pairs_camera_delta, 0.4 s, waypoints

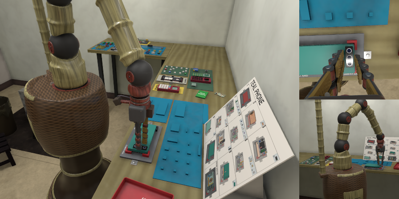R -35 159 753, -2 86 51, -24 49 -84, 23. Camera 577, 2 -86 -51

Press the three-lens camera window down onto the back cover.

position x=+1 y=-2 z=+2 rotation rx=+1.4 ry=+0.3 rz=-0.5 grip=-23
